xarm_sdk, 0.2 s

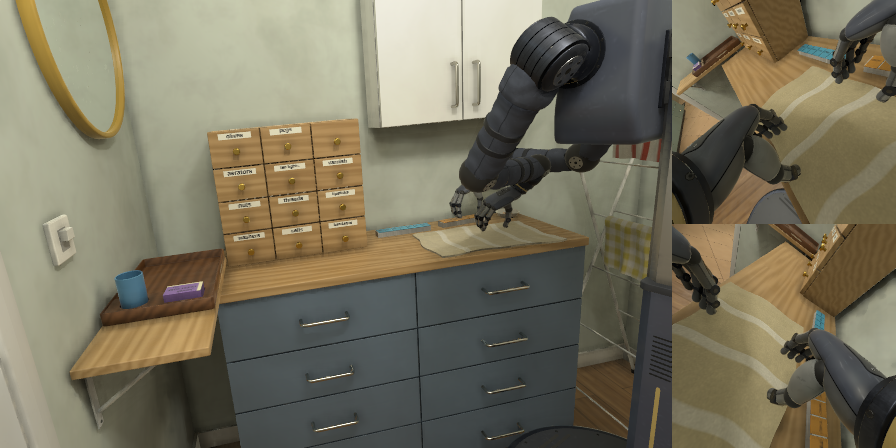R 577 -151 33, -11 7 -99, 39 92 2, 60, tips 15 9 125, 21 85 126, 4 85 125, -12 85 122, -27 87 109. L 425 -88 32, 17 -9 -98, -60 -80 -3, 60, tips 15 -9 124, 21 -84 126, 4 -84 125, -12 -85 122, -28 -87 109. Base. Camera -419 1021 419, 83 -50 -25, -54 -84 -9
right.set_servo_cartesian([576.9, -151.2, 32.5, 178.9, -7.6, 157.4])
right.set_gripper_position(533)
right.move_thumb(15.3, 9.5, 124.5)
right.move_index(21.0, 84.5, 125.6)
right.move_middle(4.1, 84.8, 125.4)
right.move_ring(-12.4, 85.0, 121.7)
right.move_little(-27.4, 86.9, 109.1)
left.set_servo_cartesian([425.3, -87.7, 32.1, -178.1, -11.2, -37.4])
left.set_gripper_position(531)
left.move_thumb(14.8, -9.4, 124.4)
left.move_index(20.7, -84.3, 125.5)
left.move_middle(4.0, -84.5, 125.3)
left.move_ring(-12.4, -85.2, 121.8)
left.move_little(-27.7, -87.3, 109.2)
base.move(0.0, 0.0, 0.0)

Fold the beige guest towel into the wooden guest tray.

right.set_servo_cartesian([576.0, -150.5, 19.3, 178.9, -7.5, 157.5])
right.move_thumb(15.4, 9.2, 124.5)
right.move_middle(4.1, 84.6, 125.4)
right.move_ring(-12.4, 84.8, 121.7)
left.set_servo_cartesian([424.5, -88.0, 19.9, -178.3, -11.6, -37.4])
left.set_gripper_position(533)
left.move_thumb(14.9, -9.1, 124.4)
left.move_index(20.7, -84.5, 125.5)
left.move_middle(3.8, -83.6, 125.3)
left.move_ring(-12.5, -85.1, 121.8)
left.move_little(-27.7, -87.1, 109.2)
